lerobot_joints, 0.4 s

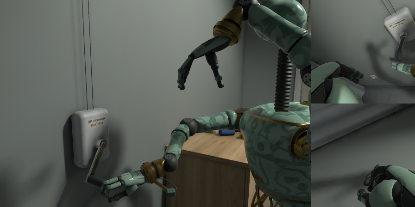R joints 86 7 71 68 5 46 -93, 602 21 992, 65 -2 -76, 70 39 59, 6, tips 16 50 97, 19 67 88, 4 71 94. L joints 155 21 78 60 113 102 -141, 383 123 1328, 0 0 -100, -100 0 0, 81, tips 13 10 103, 18 -89 104, 3 -89 105. Torso joints 725. Camera 596 645 1367, -19 -97 -15, -98 19 0
{"right_j1.pos": 86.5, "right_j2.pos": 6.5, "right_j3.pos": 71.2, "right_j4.pos": 67.8, "right_j5.pos": 5.4, "right_j6.pos": 46.5, "right_j7.pos": -93.0, "right_grip.pos": 8, "right_thumb_x.pos": 16.3, "right_thumb_y.pos": 50.3, "right_thumb_z.pos": 96.9, "right_index_x.pos": 19.3, "right_index_y.pos": 67.3, "right_index_z.pos": 87.8, "right_middle_x.pos": 3.9, "right_middle_y.pos": 70.6, "right_middle_z.pos": 93.6, "left_j1.pos": 154.6, "left_j2.pos": 20.5, "left_j3.pos": 78.3, "left_j4.pos": 59.6, "left_j5.pos": 112.8, "left_j6.pos": 101.5, "left_j7.pos": -141.3, "left_grip.pos": 100, "left_thumb_x.pos": 12.7, "left_thumb_y.pos": 10.3, "left_thumb_z.pos": 103.3, "left_index_x.pos": 17.8, "left_index_y.pos": -89.0, "left_index_z.pos": 104.3, "left_middle_x.pos": 3.5, "left_middle_y.pos": -89.5, "left_middle_z.pos": 105.3, "t1.pos": 724.9}

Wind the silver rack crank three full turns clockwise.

{"right_j1.pos": 86.3, "right_j2.pos": 7.3, "right_j3.pos": 70.7, "right_j4.pos": 63.9, "right_j5.pos": 5.0, "right_j6.pos": 41.9, "right_j7.pos": -92.6, "right_grip.pos": 8, "right_thumb_x.pos": 16.6, "right_thumb_y.pos": 50.2, "right_thumb_z.pos": 96.7, "right_index_x.pos": 18.9, "right_index_y.pos": 67.8, "right_index_z.pos": 87.9, "right_middle_x.pos": 4.0, "right_middle_y.pos": 70.4, "right_middle_z.pos": 93.5, "left_j1.pos": 154.4, "left_j2.pos": 20.5, "left_j3.pos": 78.3, "left_j4.pos": 59.4, "left_j5.pos": 112.8, "left_j6.pos": 101.4, "left_j7.pos": -141.4, "left_grip.pos": 100, "left_thumb_x.pos": 12.7, "left_thumb_y.pos": 10.3, "left_thumb_z.pos": 103.3, "left_index_x.pos": 17.8, "left_index_y.pos": -89.0, "left_index_z.pos": 104.3, "left_middle_x.pos": 3.5, "left_middle_y.pos": -89.5, "left_middle_z.pos": 105.3, "t1.pos": 724.9}
